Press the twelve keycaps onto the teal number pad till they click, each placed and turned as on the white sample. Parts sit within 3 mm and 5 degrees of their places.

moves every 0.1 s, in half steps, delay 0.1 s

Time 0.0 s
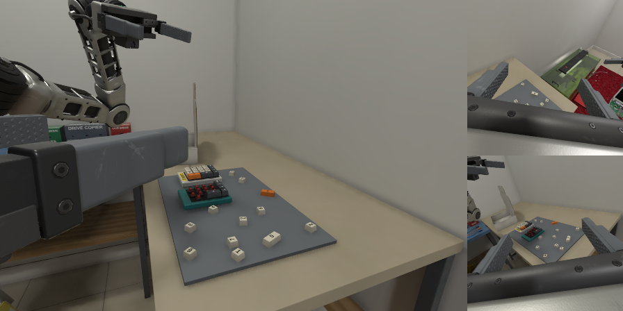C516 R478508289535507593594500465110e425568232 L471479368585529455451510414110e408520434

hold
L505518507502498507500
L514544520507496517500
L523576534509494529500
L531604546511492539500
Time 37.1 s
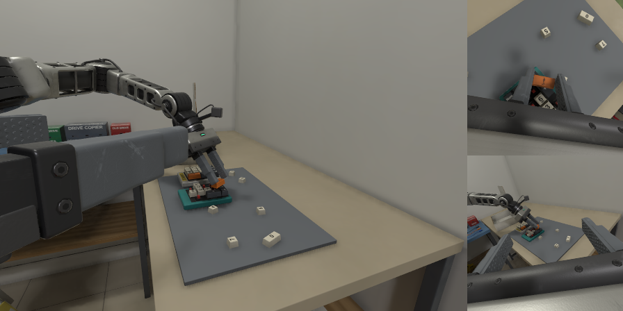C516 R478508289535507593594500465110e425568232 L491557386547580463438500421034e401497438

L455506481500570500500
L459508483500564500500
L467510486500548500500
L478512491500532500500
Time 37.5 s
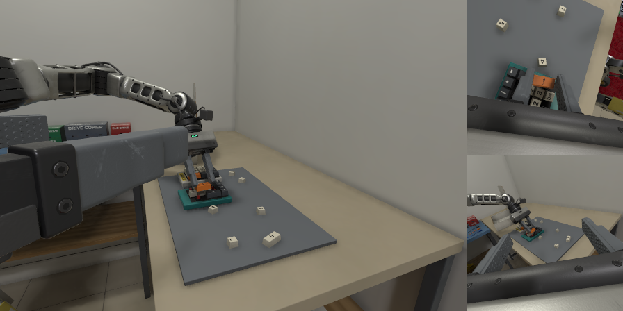C516 R478508289535507593594500465110e425568232 L482558383527580445410500456034e402498438

L488510495500518500500
hold
hold
L500504500
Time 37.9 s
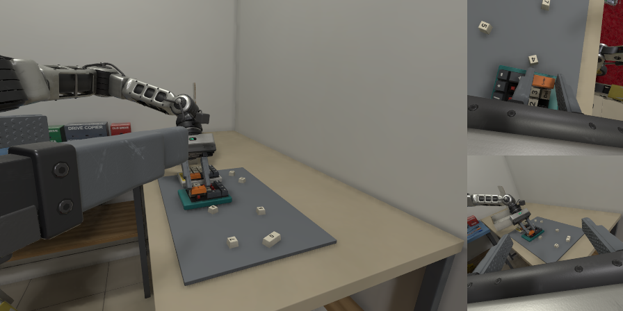C516 R478508289535507593594500465110e425568232 L480559382522579443407500463034e402499438

L501508501
L500512503
L499514501
L500510500
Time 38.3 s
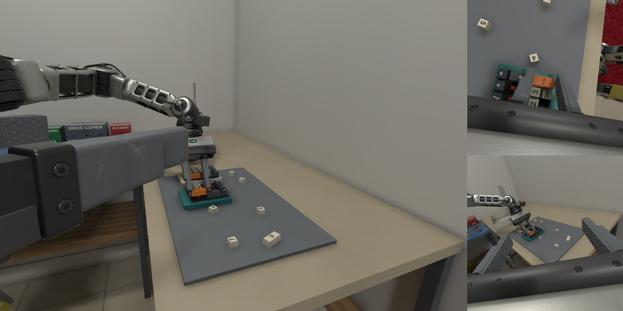C516 R478508289535507593594500465110e425568232 L480562383522579444407500463034e403499438

hold
hold
hold
L500500500500502500511
hold
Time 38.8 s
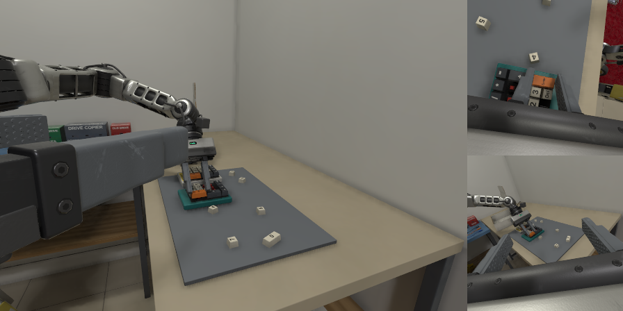C516 R478508289535507593594500465110e425568232 L480562383522579443407500464045e403499438

hold
hold
L505494507500494500500
L514484520501488501500
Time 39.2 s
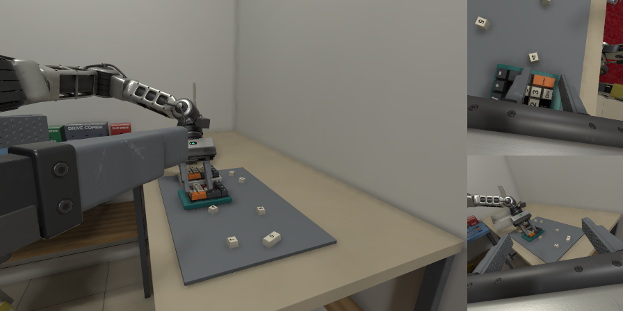C516 R478508289535507593594500465110e425568232 L481562383523580444407500463045e403499438

L532478542501476501500
L552484568500464500500
L563494585500454500500
L566500591500450500500
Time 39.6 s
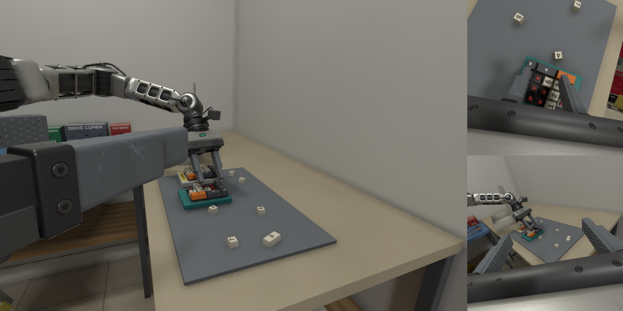C516 R478508289535507593594500465110e425568232 L493559399537580453422500437045e403499438

L566506591503452500500
L566514591503452500500
L560524583500456500500
L549532568500464500500
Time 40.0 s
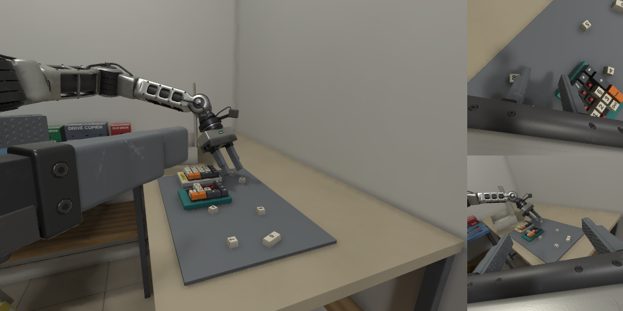C516 R478508289535507593594500465110e425568232 L505561415549580467445500417045e408499437

L534536546503474500500
L517534523503486500500
L505526510500494500500
hold
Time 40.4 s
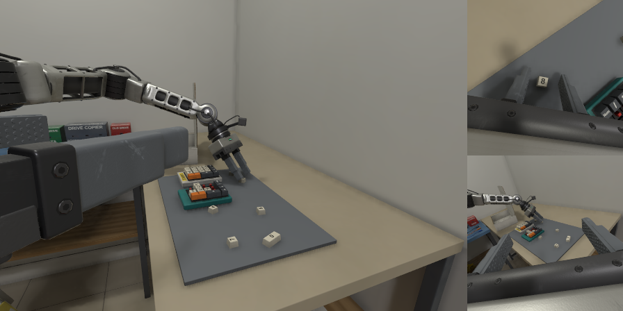C516 R478508289535507593594500465110e425568232 L510568422553581474456500410045e412501435

hold
hold
L500500500
L500500500500500500468
hold
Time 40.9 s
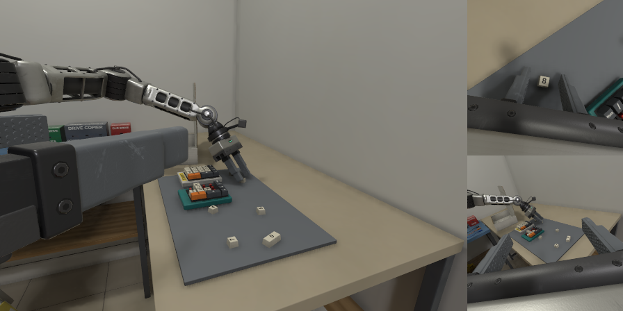C516 R478508289535507593594500465110e425568232 L510569422553580474456500410045e412501435

hold
hold
L500496500
L497478495500494500500
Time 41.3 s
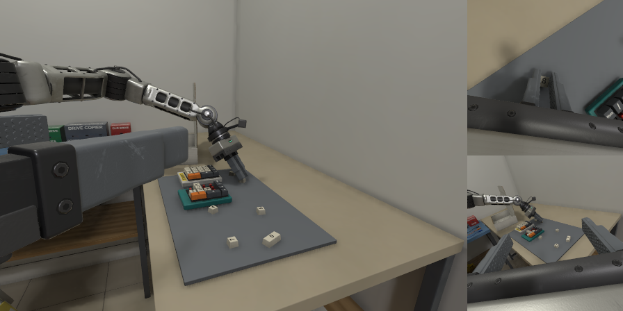C516 R478508289535507593594500465110e425568232 L510568422553581474456500410015e412501435

L491462486500486500500e479478506
L477460472501474501500e469470508
L467470462501462501500e462482509
L462476456500456500500e462498509
